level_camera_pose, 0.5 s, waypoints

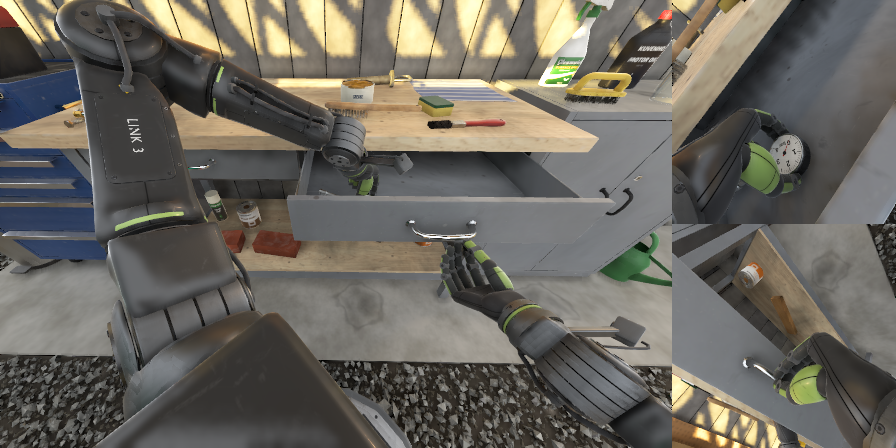R 249 328 279, -18 -29 94, 0 96 29, 0, tips 15 39 124, 21 53 126, 4 52 126, -13 52 122, -28 54 109. L 73 357 455, 0 100 -1, -43 -1 -90, 55, tips 15 -13 124, 24 -83 125, 6 -82 125, -10 -43 56, -22 -42 51. Camera 1126, 0 69 72, 100 0 0
R562582320482471594500596529000t500500500i500500500m500500500r500500500l500500500 L518589364500600499457499410055t500500500i500500500m500500500r500500500l500500500

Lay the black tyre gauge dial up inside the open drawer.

Rt502519493i499488496m500494497 L518589364500600499457499410063t500505500i500496500m500496500
